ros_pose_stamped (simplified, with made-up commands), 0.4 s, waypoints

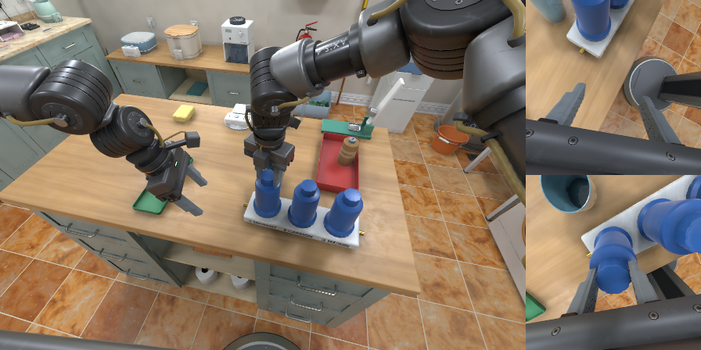R 519 27 179, 0 0 -100, -45 -89 0, 40. L 428 183 202, 5 -42 -91, -99 -13 0, 74. Base. Head 5 49. Camera 128 7 636, 65 6 -75, 9 -100 0
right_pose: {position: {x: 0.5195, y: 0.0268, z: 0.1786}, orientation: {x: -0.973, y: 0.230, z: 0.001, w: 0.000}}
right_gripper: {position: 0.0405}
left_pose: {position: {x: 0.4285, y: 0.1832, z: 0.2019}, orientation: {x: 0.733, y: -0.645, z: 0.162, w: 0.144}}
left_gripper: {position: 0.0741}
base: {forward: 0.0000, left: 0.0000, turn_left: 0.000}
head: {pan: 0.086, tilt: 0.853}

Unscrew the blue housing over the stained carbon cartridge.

right_pose: {position: {x: 0.5188, y: 0.0259, z: 0.1784}, orientation: {x: -0.830, y: 0.558, z: 0.000, w: 0.000}}
right_gripper: {position: 0.0296}
left_pose: {position: {x: 0.4283, y: 0.1831, z: 0.2019}, orientation: {x: 0.734, y: -0.644, z: 0.162, w: 0.144}}
